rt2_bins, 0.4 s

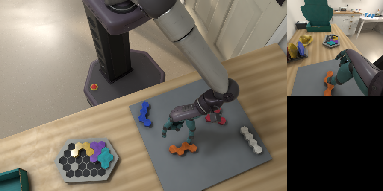R 595 -142 118, 37 -40 -84, -74 -68 0, 47, tips 15 4 125, 15 89 126, 6 43 74, -10 40 66, -22 39 60. Base. Camera 740 -391 1049, -33 24 -91, 59 81 0

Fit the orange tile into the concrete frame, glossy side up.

0 133 134 100 128 128 121 130 128 128 128 128 128 128 128 128 128 128 128 128 128 128 128 128 128 128
